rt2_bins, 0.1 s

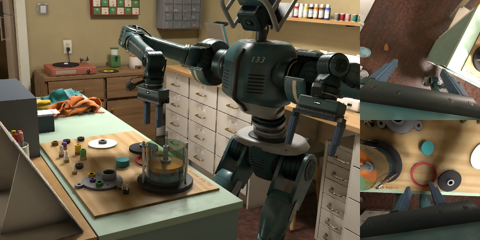R 391 -161 161, 0 -1 -100, 2 -100 1, 46. L 359 407 220, 34 0 -94, -1 -100 0, 110. Base. Camera 1332 928 575, -67 -69 -27, -72 70 2

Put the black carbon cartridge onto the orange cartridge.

0 120 112 120 129 129 128 142 128 128 128 128 128 128 0 128 128 128
